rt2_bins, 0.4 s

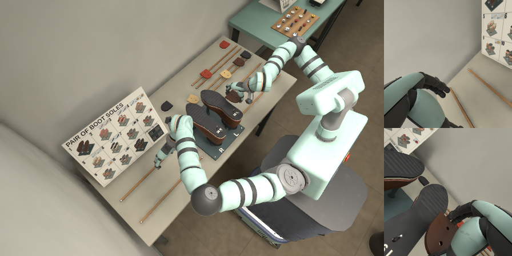R 482 -18 220, 0 0 -100, 100 2 0, 62, tips 13 3 105, 18 78 106, 4 78 106. L 509 422 215, 3 -1 -100, 0 -100 1, 67, tips 13 0 105, 17 -79 105, 4 -79 106. Base. Camera 178 613 1158, 32 -35 -88, -74 -67 -1

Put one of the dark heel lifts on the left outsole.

0 92 161 131 128 127 124 107 128 128 128 128 128 128 128 128 128 128 129 128 128 128 128 44 128 128 128 128 128 128 128 128 128 128 128 128
